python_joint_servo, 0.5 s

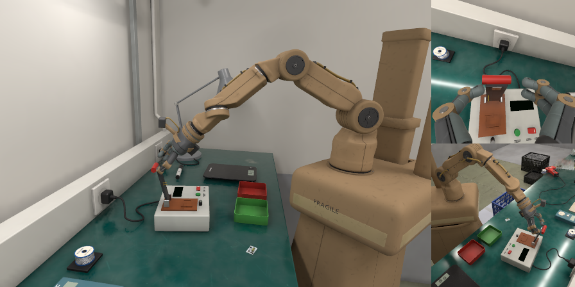R joints 33 51 79 -61 13 137, 486 -320 171, 48 -51 -71, -55 -81 21, 52, tips 0 -34 110, 10 33 111, -10 33 111. Torso joints 437. Camera 779 336 422, -58 -78 -25, -81 59 3
arm.servo_j([0.574, 0.893, 1.384, -1.069, 0.227, 2.387])
arm.gripper.move(0.052)
arm.move_thumb(0.000, -0.034, 0.110)
arm.move_index(0.010, 0.033, 0.111)
arm.move_middle(-0.010, 0.033, 0.111)
torso.move(0.437)

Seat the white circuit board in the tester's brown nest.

arm.servo_j([0.572, 0.913, 1.359, -1.123, 0.222, 2.443])
arm.move_thumb(0.000, -0.034, 0.111)
